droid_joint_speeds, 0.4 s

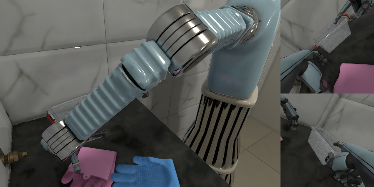R joints 71 -14 -87 69 15 -69 95, 404 340 49, -3 11 -99, 93 37 1, 0, tips 35 119 86, 30 206 83, 6 62 69, -9 58 64, -22 58 57. L joints 25 96 -77 65 10 39 74, 368 600 47, -11 5 -99, -94 32 12, 108, tips 17 -20 126, 26 -173 119, 6 -174 124, -12 -164 120, -28 -156 103. Torso joints 481. Camera -16 793 509, 45 -73 -51, -84 -54 3

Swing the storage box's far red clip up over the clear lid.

[0.00, 0.00, 0.00, 0.00, 0.00, 0.00, 0.00, 1.00, 0.000, 0.000, 0.000, -0.005, -0.008, 0.014, 0.000, 0.000, 0.000, 0.000, 0.000, 0.000, 0.000, 0.000, 0.000, 0.00, 0.00, 0.00, 0.00, 0.00, 0.00, 0.00, 0.42, 0.104, -0.264, -0.150, 0.005, -0.056, -0.052, -0.003, -0.096, -0.069, -0.017, -0.091, -0.061, -0.037, -0.044, -0.056, 0.000]
